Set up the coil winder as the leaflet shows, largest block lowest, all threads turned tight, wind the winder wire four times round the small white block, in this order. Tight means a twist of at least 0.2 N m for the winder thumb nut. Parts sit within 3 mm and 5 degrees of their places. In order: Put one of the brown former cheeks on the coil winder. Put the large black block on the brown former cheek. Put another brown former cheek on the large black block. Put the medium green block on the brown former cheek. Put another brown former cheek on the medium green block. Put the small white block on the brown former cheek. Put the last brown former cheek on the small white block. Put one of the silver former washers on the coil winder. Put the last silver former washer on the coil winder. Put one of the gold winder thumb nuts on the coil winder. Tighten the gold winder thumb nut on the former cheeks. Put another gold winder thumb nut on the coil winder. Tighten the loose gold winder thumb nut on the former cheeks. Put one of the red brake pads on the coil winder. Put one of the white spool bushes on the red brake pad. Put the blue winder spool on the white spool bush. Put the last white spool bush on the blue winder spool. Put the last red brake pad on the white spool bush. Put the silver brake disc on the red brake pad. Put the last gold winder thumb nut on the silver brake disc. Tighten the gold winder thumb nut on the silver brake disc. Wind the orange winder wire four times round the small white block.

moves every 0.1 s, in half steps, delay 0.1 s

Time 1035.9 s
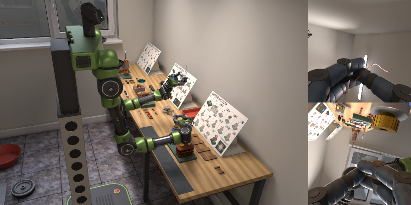C528 R545719617461517590416533457000t500498644i512506646m488506646e467718538 L553655630553452430488414550000t500500642i512499645m488498645e441715644

R542524546488498502500 L531506495505502502500
R538530543486498503500 L528508490507502501500
R536536542484498504500 L528510485509502500500
R535540540483498502500 L526512482509502500500
R533544537483498502500 L526514477509502500500
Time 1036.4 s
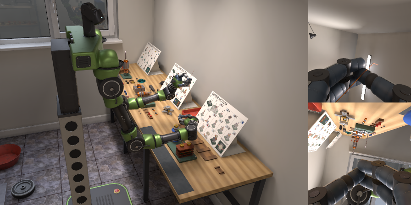C528 R554725626459523588416527454000t500498644i512506646m488506646e478715542 L559657629552455427489412546000t500500642i512499645m488498645e448713645

R532546535483498502500 L524518472509502500500
R530550532483498502500 L524522467510502502500
R530552527481496503500 L521524462513504502500
R530554523480496504500 L521528458515504503500
R530554518478496505500 L521534453518506504500
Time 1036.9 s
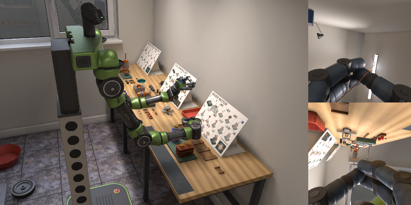C528 R560735632457532585416520450000t500498644i512506646m488506646e487711547 L565661622551461423491409540000t500500642i512499645m488498645e452710644

R531556515475496504500 L519538454518506504500
R531556511478498505500 L517544455518506504500
R532556510482498505500 L515550456517504502500
R533556507487500505500 L513556457516504501500
R535556506489500506500 L513560459516504501500
